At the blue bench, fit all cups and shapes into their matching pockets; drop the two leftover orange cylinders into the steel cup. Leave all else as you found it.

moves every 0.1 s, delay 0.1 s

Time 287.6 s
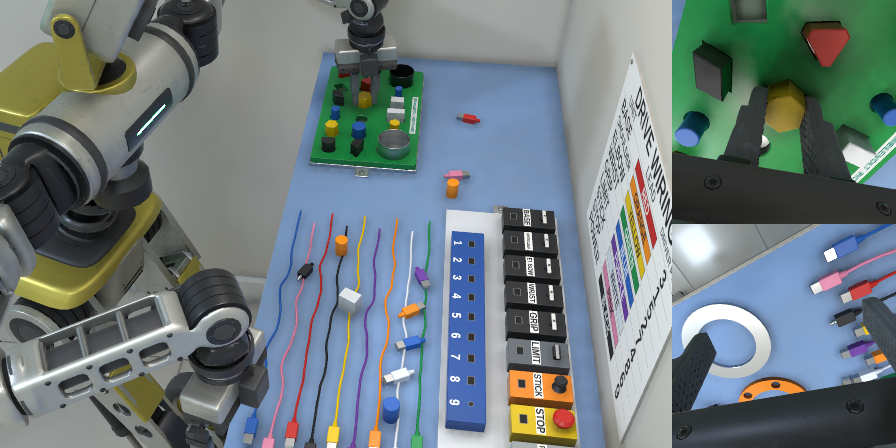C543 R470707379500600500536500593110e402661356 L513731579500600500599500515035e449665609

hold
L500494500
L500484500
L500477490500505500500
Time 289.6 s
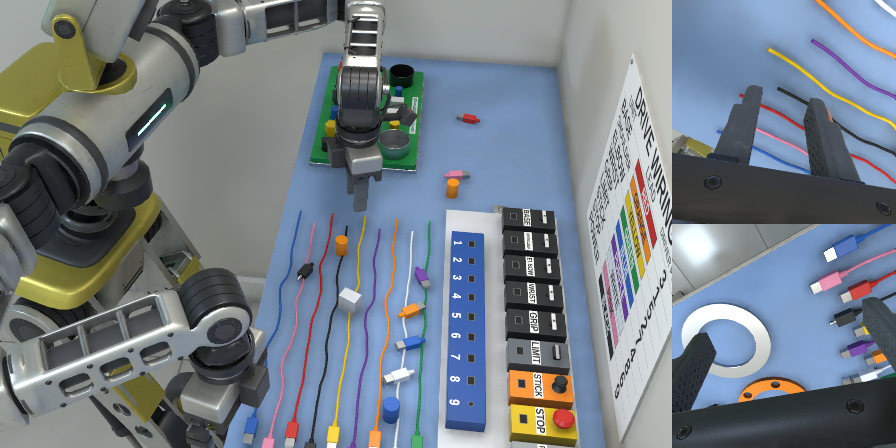C543 R470707379500600500536500593110e402661356 L508721492500600501518501402033e510667564

L497500441499530500500e514499441
L497502441499530500500e508501441
L497504442499529500500e503501442
L498508451499525499500
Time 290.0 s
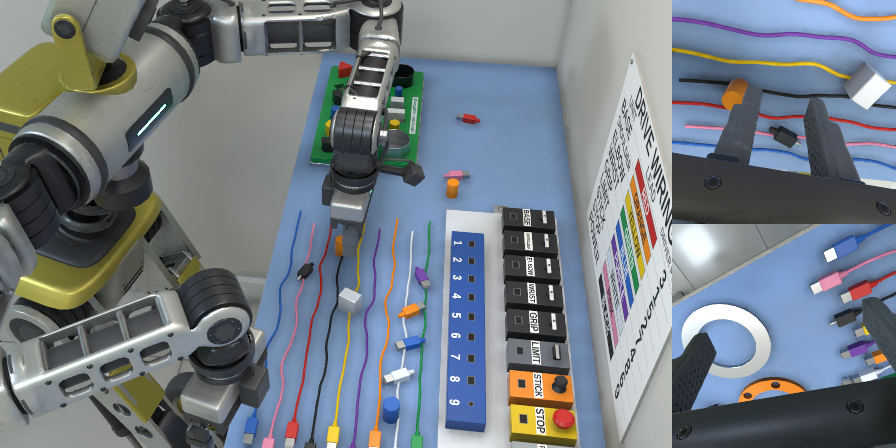C543 R470707379500600500536500593110e402661356 L506721467499600501474501404033e516666538

L499512467499519499500
L500511483499512500500
L501506494
hold
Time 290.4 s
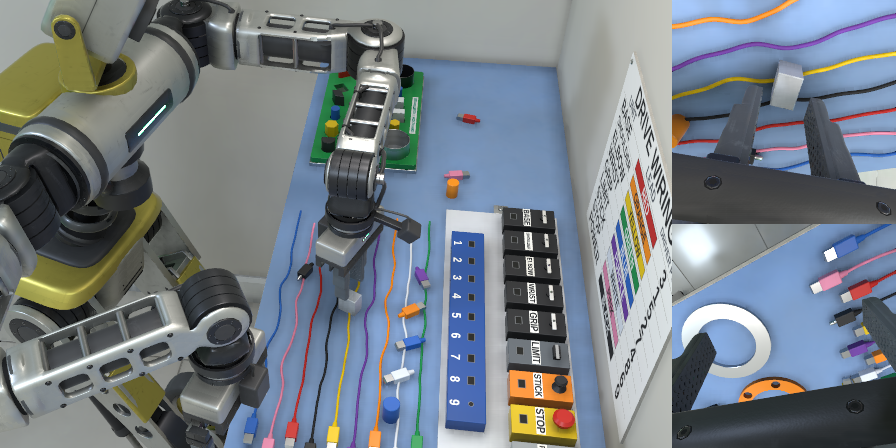C543 R470707379500600500536500593110e402661356 L505725452500600501447500415033e515668523

hold
hold
hold
L500508501500501500500
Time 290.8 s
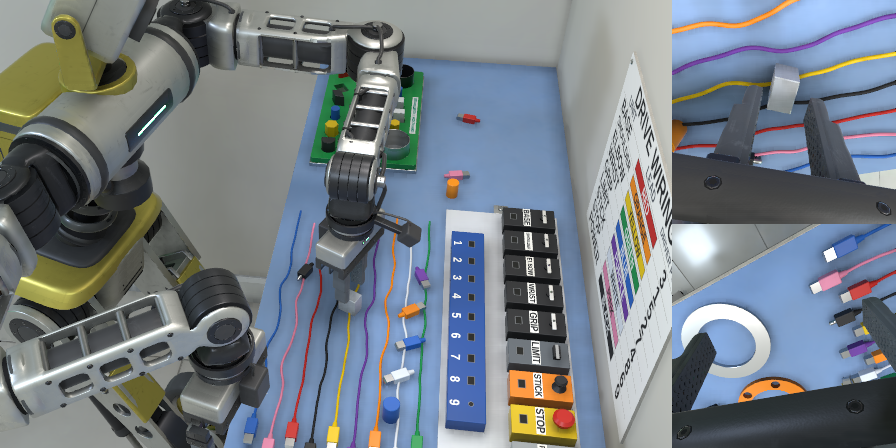C543 R470707379500600500536500593110e402661356 L505726451500600500446500416033e515669523

L500515502
L500516501
L500512500
L500507500
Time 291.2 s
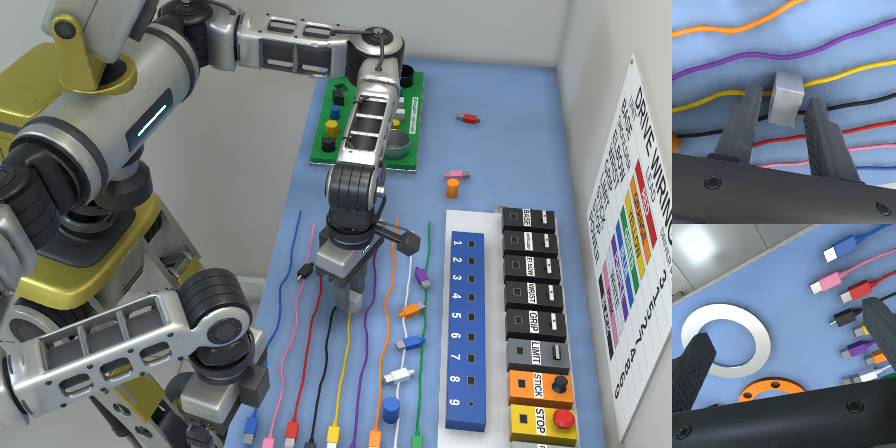C543 R470707379500600500536500593110e402661356 L505731452500600500445500416033e515671523

L501503500500500499467
hold
hold
hold
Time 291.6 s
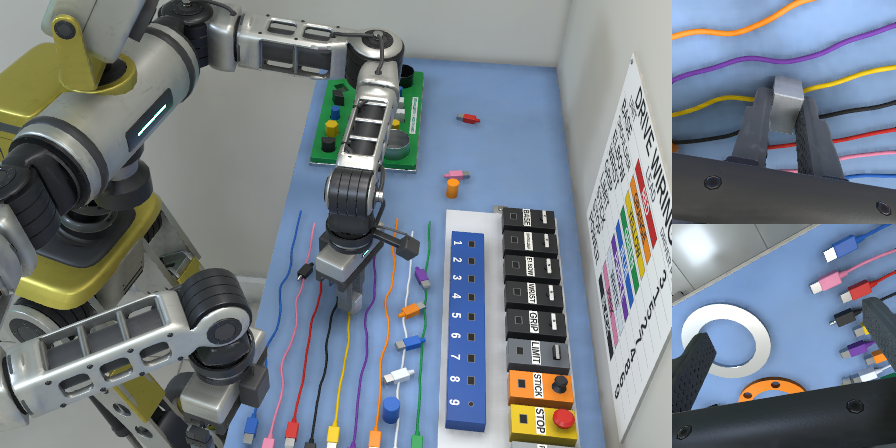C543 R470707379500600500536500593110e402661356 L505733452501600500445501416018e515672523

L500498500
L500490500500499500500
L500479502500496500500
L499467514500486500500
L499463530500476501500
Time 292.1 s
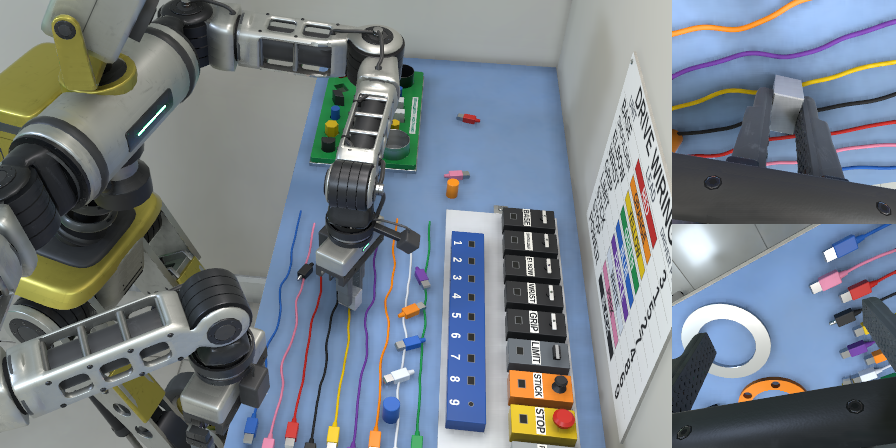C543 R470707379500600500536500593110e402661356 L505728452501600500448500415018e515670523

L499475545500471501500e502487545
L499490556500470500500e498491553
L499499560501470500500
L498501561501470501500
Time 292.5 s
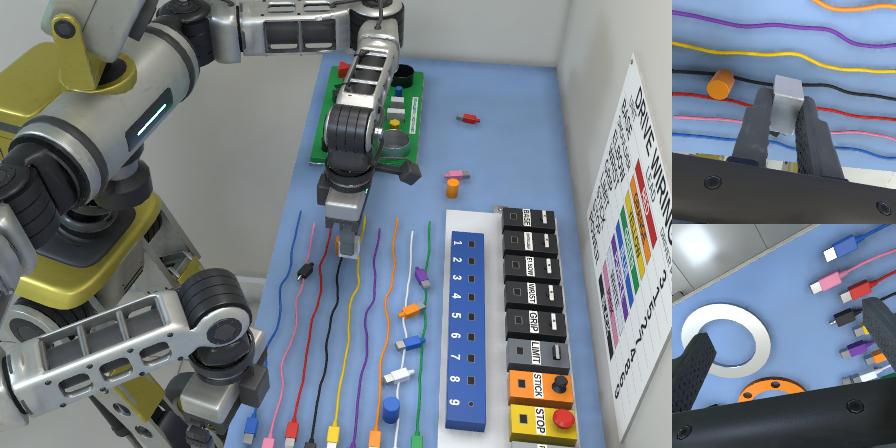C543 R470707379500600500536500593110e402661356 L505717469501600499484499401018e515665541

L498501561501470501500
L498501561501470501500
L498500561501470501500
L498500561500470500500
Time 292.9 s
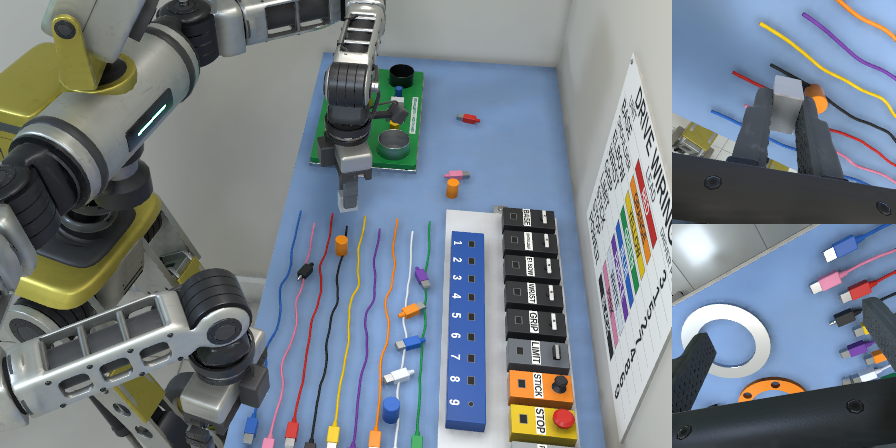C543 R470707379500600500536500593110e402661356 L504717495500600500528500404018e508665567

L498501561500470500500
L498501561501470501500
L499501561501470501500
L499500561501470500500
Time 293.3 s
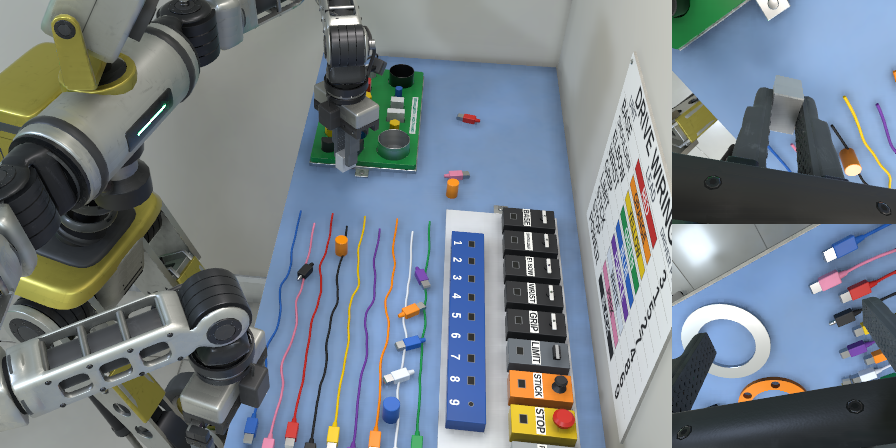C543 R470707379500600500536500593110e402661356 L503717521500600499567500425018e489666592

L498500561501471500500
L498500560501471500500
Re501500500 L499500560501470500500e441503516
L499500560500470500500e445504510
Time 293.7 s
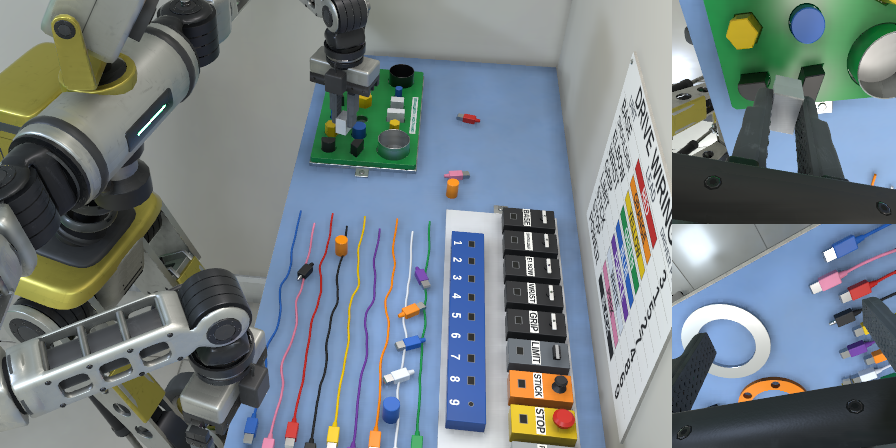C543 R470707379500600500536500593110e402661356 L503717547500600500592500461018e462666606

L499501560500471500500e450503505
L498501560501471500500e459501501
L499502560501471500500e468500499
L499504557501472500500e475500498
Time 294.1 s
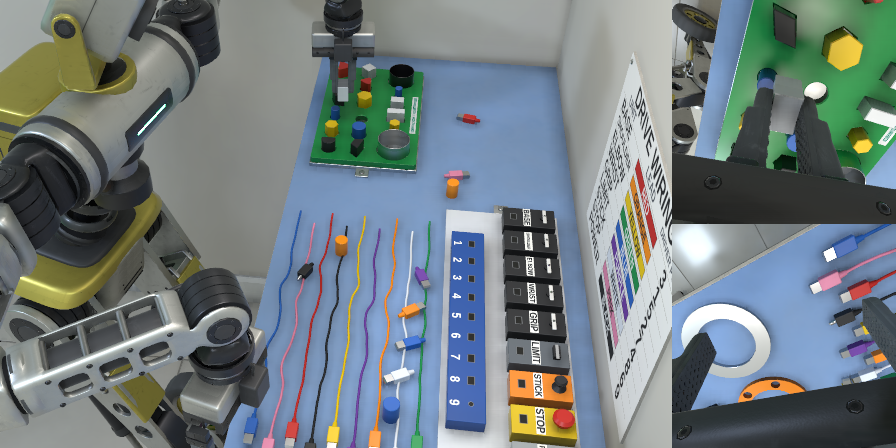C543 R470707379500600500536500593110e402661356 L502718573500600500600500505018e440667609

L499507544500478500500e484501498
L499508528500485500500
L500506513501492500500
hold
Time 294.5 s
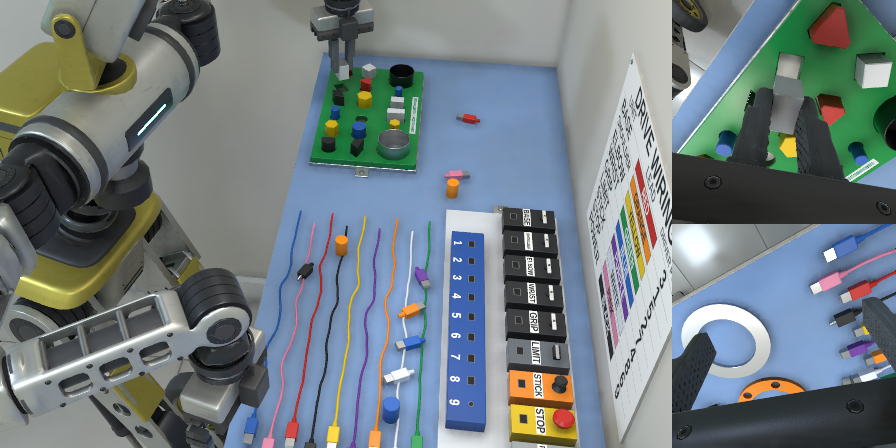C543 R470707379500600500536500593110e402661356 L502720592500600499593500537018e432667608

hold
hold
L500509500498500498500
L500518500497499497500
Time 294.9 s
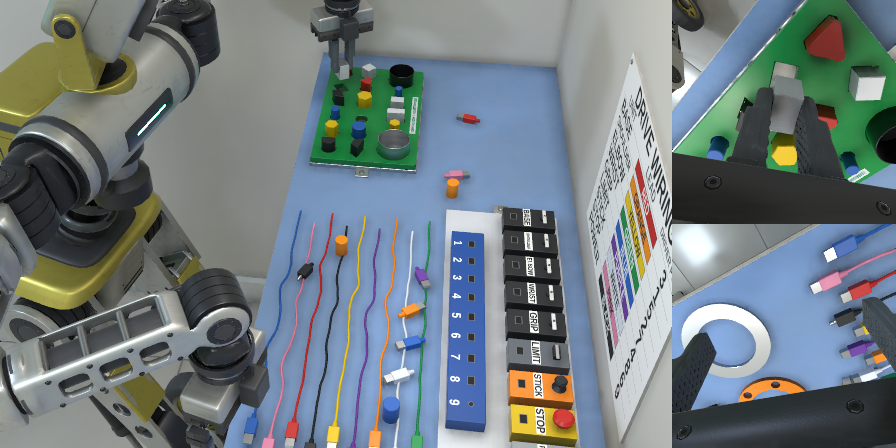C543 R470707379500600500536500593110e402661356 L502721593500600500592500539018e431667608

L500519500497499498500
L500515500
L500512500
L499509500
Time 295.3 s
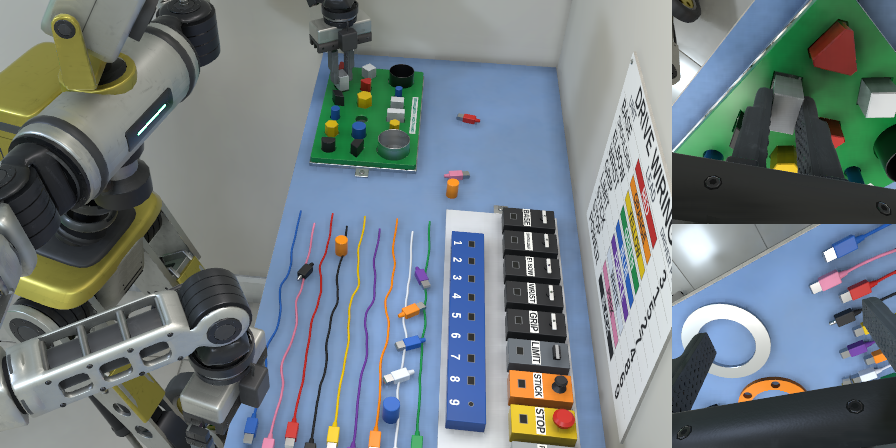C543 R470707379500600500536500593110e402661356 L502729593502600496592499540018e430667608

L500506500
hold
hold
L500501500500500500510
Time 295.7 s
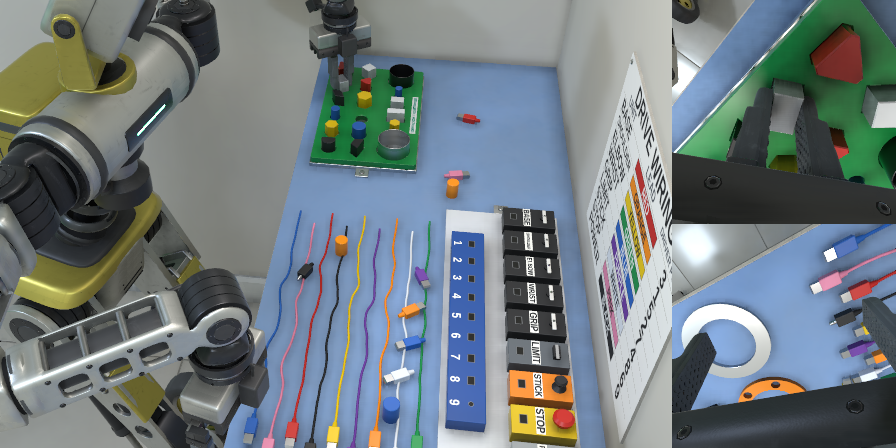C543 R470707379500600500536500593110e402661356 L502730593502600497592499540018e430667608

L500498500500500500508
L500489500e497502500
L500478497e498502500
L502475479499501500500e505501501
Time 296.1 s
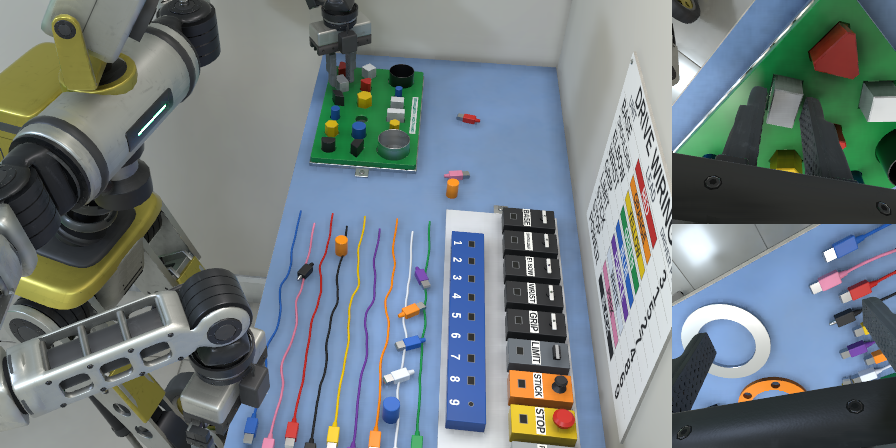C543 R470707379500600500536500593110e402661356 L502727593502600497592499540026e430668608

L504478460499503500510e515500502
L506487446498504500500e523499503
L506496440498504500500e532498502
L505500437498504501500e539499501
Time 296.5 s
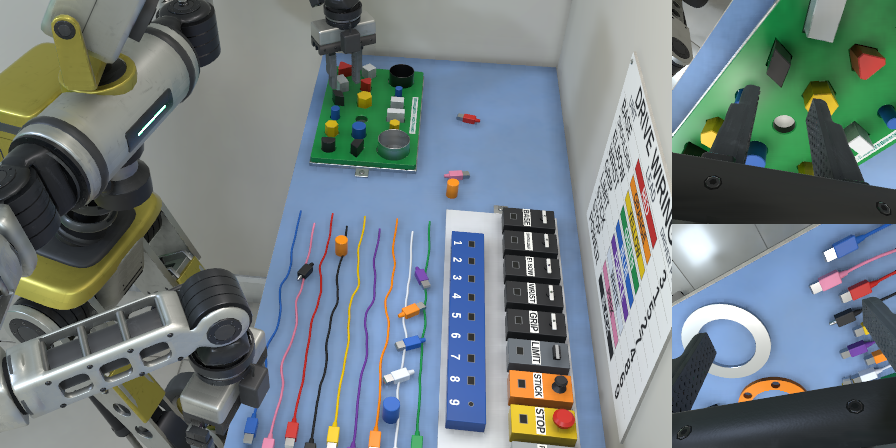C543 R470707379500600500536500593110e402661356 L504720575503600495593499536036e435668609

L505500437498504501500e547499498
L506500437497504500500e551499493
L506500437497504500500
L506500438497504500500
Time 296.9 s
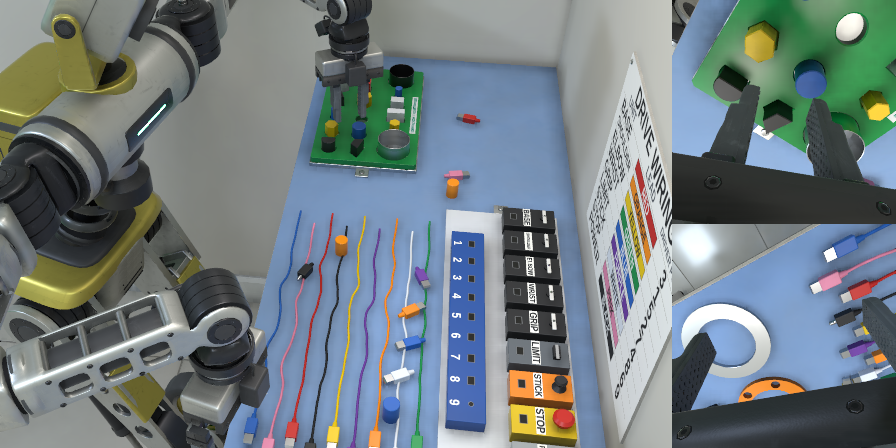C543 R470707379500600500536500593110e402661356 L506720544501600492595501530036e461667606

L506500438498504500500
L506500437498504499500
L506500437497504499500
L505500437497504500500e553498456
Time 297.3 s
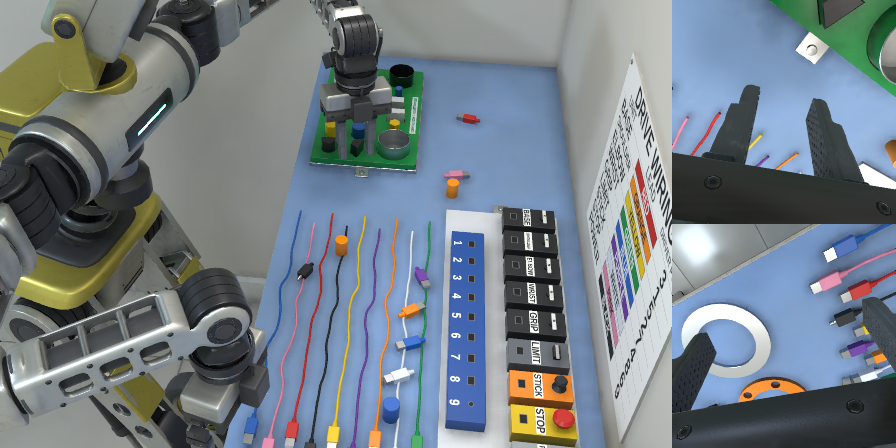C543 R470707379500600500536500593110e402661356 L508720518501599489597501524036e487666593

L506500438497504500500e548496453
L506500438498504499500e543496448
L506500437498503499500e538498444
Re500501500 L506500437497504499500e531501444
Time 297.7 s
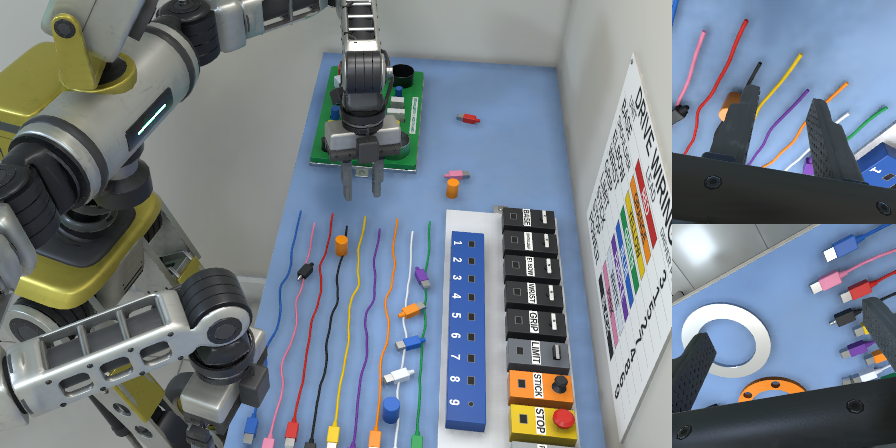C543 R470707379500600500536500593110e402661356 L510720494501599487598502519036e503665577

L506500437497504500500e524500445
L506499438497504500500
L507498438497504499500
L507500438497504499500
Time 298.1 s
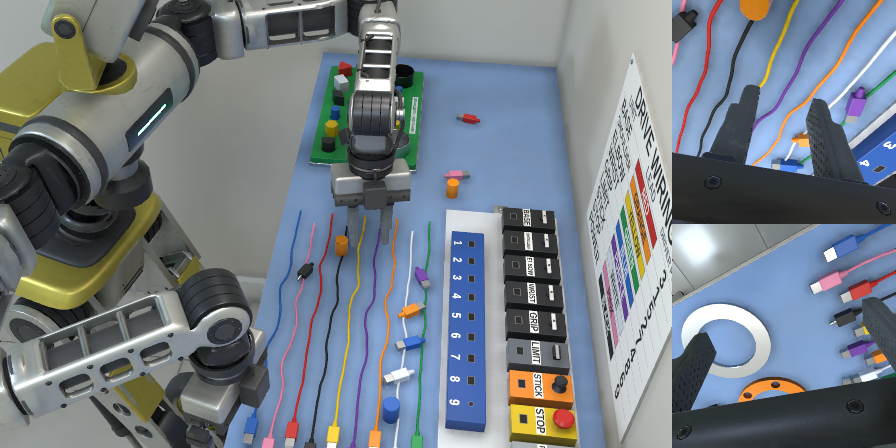C543 R470707379500600500536500593110e402661356 L512720467500599483599502514036e514665552

L507500437498504499500
L507500437498504499500
L506500438497504499500e494501443
L507500438497504499500e489500443
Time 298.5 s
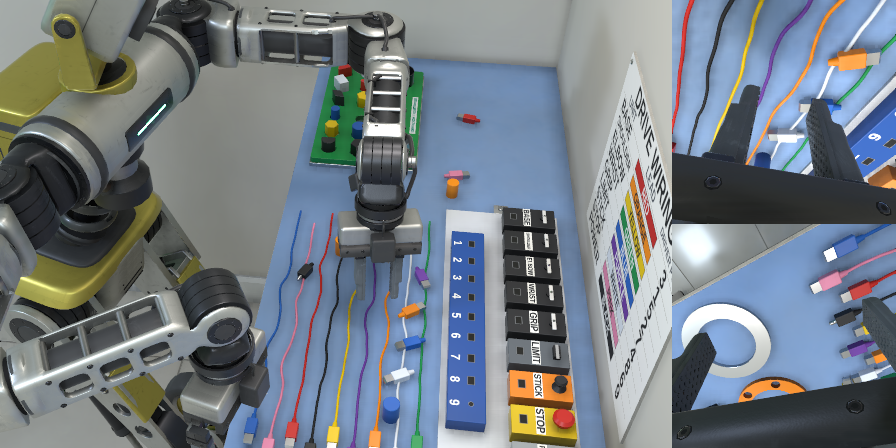C543 R470707379500600500536500593110e402661356 L515720440499598481600502508036e515666526

L508500438497504498500e483500442
L507502442497503498500
L507504447498503499500
L506508457498503499500
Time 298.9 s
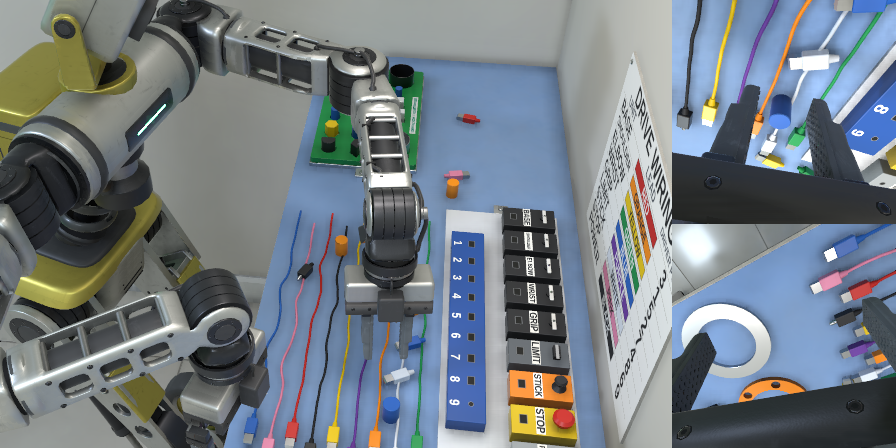C543 R470707379500600500536500593110e402661356 L517720414499597478600501503036e508667501

L505512470498502499500
L504511484498501499500
L504505494
hold
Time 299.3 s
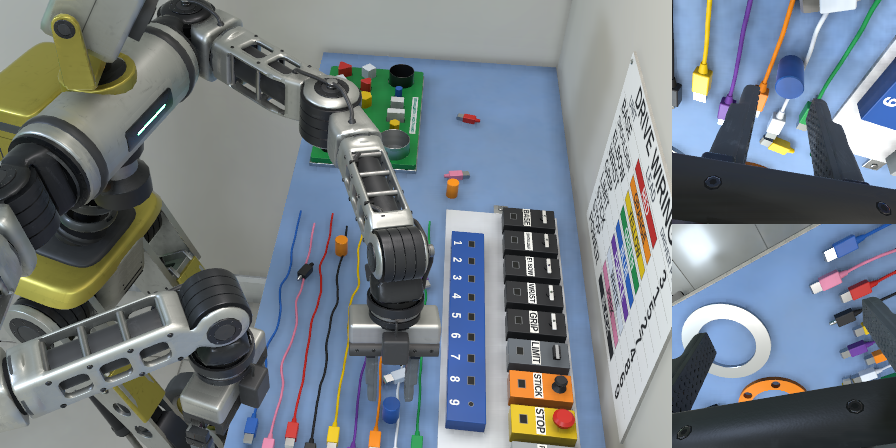C543 R470707379500600500536500593110e402661356 L518724403499597476600501500036e497670486

hold
hold
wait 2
L500501501
hold
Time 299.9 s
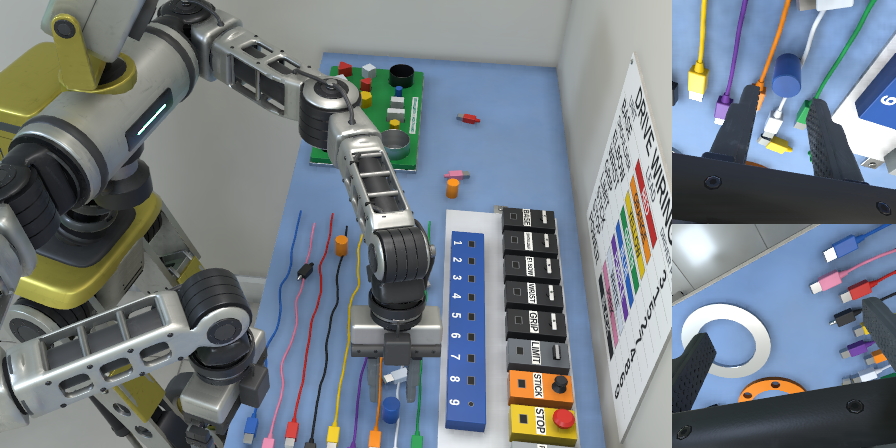C543 R470707379500600500536500593110e402661356 L518724403500597476600500500036e497670485

hold
L500501500
L500508500
L501516500
L500517500
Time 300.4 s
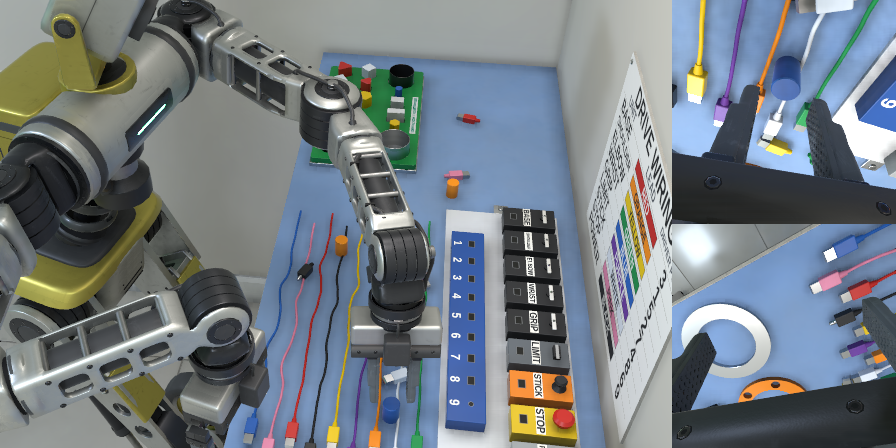C543 R470707379500600500536500593110e402661356 L518726403500597476600500500036e498671486

L500513500
L500508500
L501504500500500499464
hold
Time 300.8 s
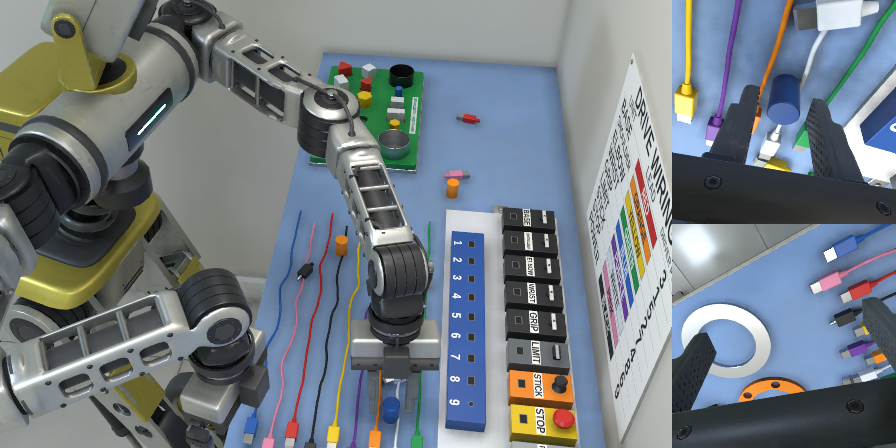C543 R470707379500600500536500593110e402661356 L518732403499597476600500500036e497674485

L500500500
hold
L500498500
L500488500
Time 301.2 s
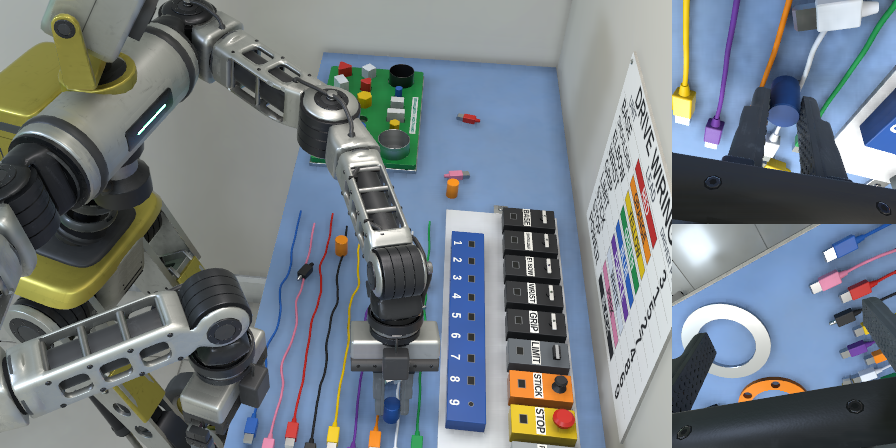C543 R470707379500600500536500593110e402661356 L518732403500597476600500500022e497674485

L500477503500499501500
L500467516500496501500e518481521
L499465531500493500500e529478538
L498476546500492500500e532484552
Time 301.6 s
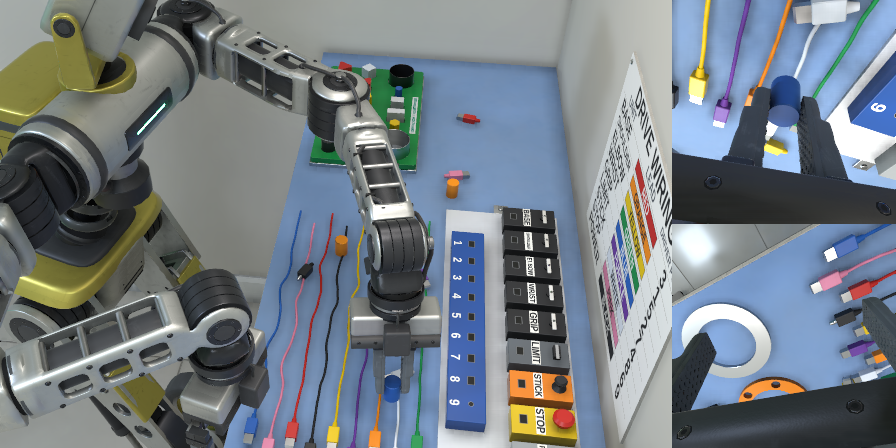C543 R470707379500600500536500593110e402661356 L518721407501597475600500504022e500669489

R500500500 L497491556501492501500e529493559
L498498562501492501500e523495561
L497501564501492501500e517496563
L496501564501492501500
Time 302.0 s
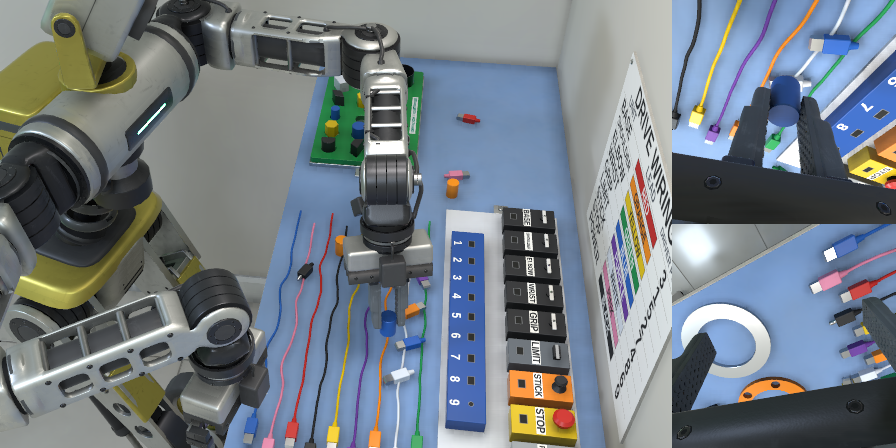C543 R470707379500600500536500593110e402661356 L517717431504597476599499516022e513664513

L497500564500492501500
L497502565501491501500
L497502564501491501500
L497501564501492501500e488497562
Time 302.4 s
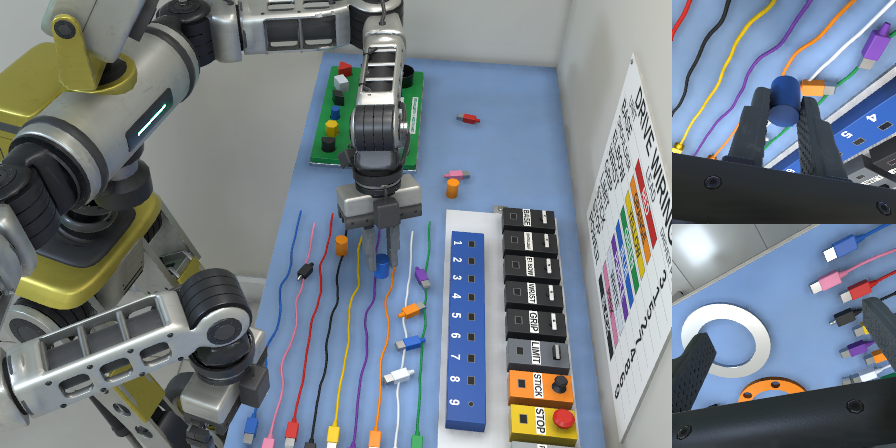C543 R470707379500600500536500593110e402661356 L516717458507597476596500528022e515664540

L497501564501492500500
L497501564501491500500
L497500564500491501500
L497500564500492501500
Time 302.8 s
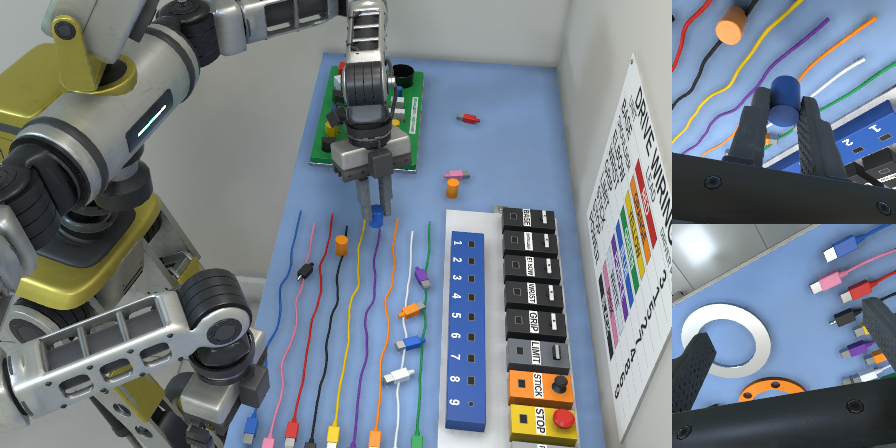C543 R470707379500600500536500593110e402661356 L515717486510597478592500540022e508664567

L497501564501492500500
L497501564501491500500
L497501564500491501500
L497501564500492501500
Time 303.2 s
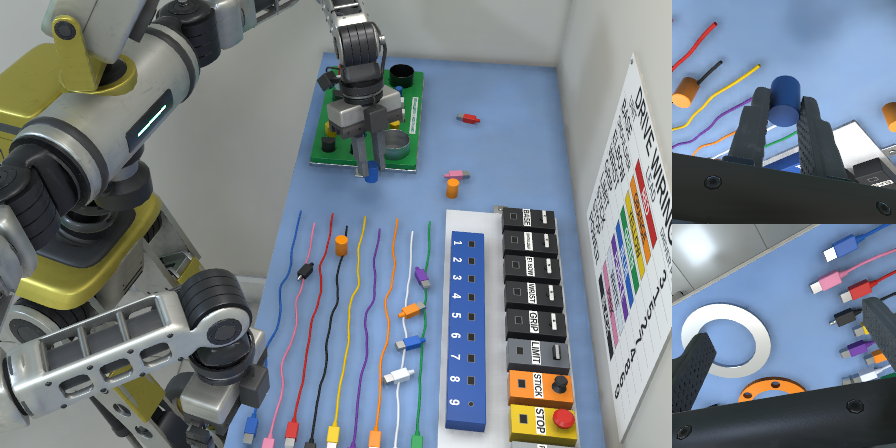C543 R470707379500600500536500593110e402661356 L514717513513597479586500551022e490666591

L497501564501492500500
L497500564501491500500
L497500564501491500500
Re501500500 L498502563501492500500e444504511
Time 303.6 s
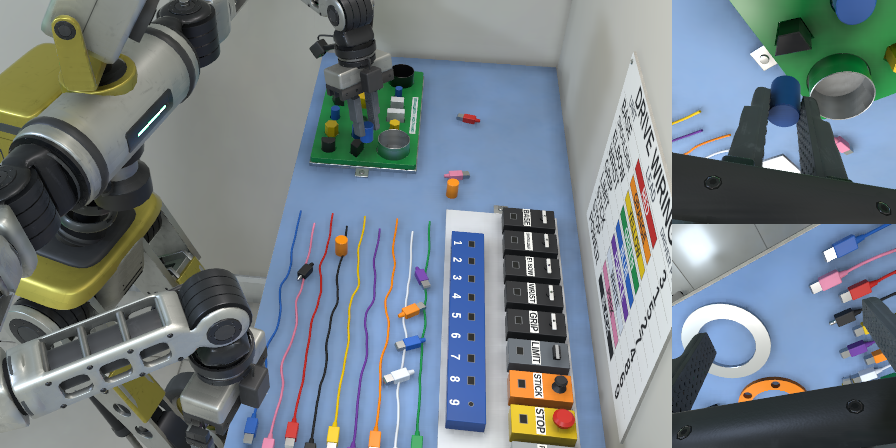C543 R470707379500600500536500593110e402661356 L513717540515597480579500562022e463667606

L498504562500492501500e451507505
L498506550500493501500
L498509534501495500500
L499508517501497500500
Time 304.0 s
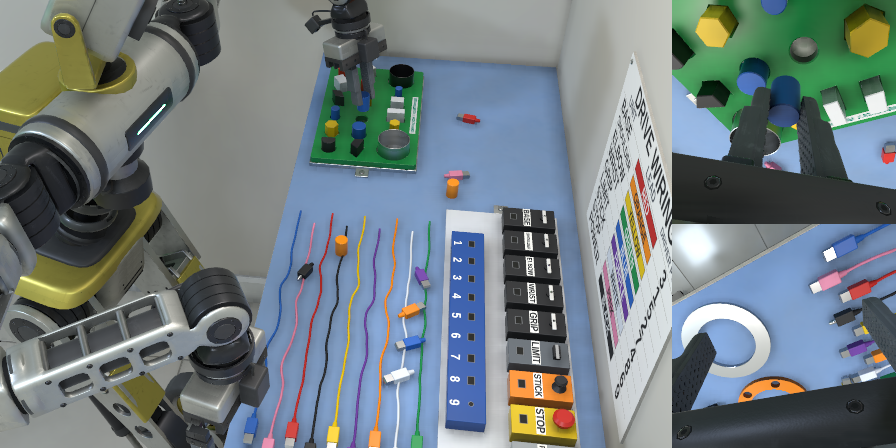C543 R470706379500600500536500593110e402661356 L512719564517597482572501570022e441668609

L500503506
hold
hold
hold
hold
